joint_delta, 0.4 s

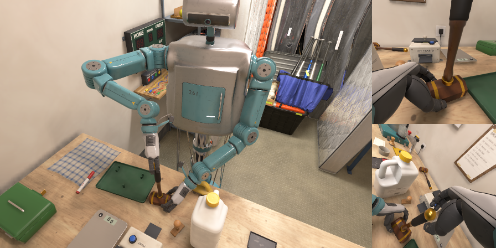R joints 92 41 -106 120 46 -61 75, 440 -111 1184, 0 0 -100, 95 32 0, 42, tips 12 18 124, 24 75 125, 6 75 125. L joints 19 1 -48 62 9 -20 63, 442 -83 932, 2 -67 -74, -100 -3 0, 49, tips 15 -13 124, 21 -77 125, 4 -78 126. Torso joints 551. Base. Camera 910 142 1829, -74 -20 -64, -27 96 1

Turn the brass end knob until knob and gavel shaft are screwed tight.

R508502505504513495495510t502495501i500504501m500506501 L499499501497498501500487t500501500i500499500m500499500 B500500500
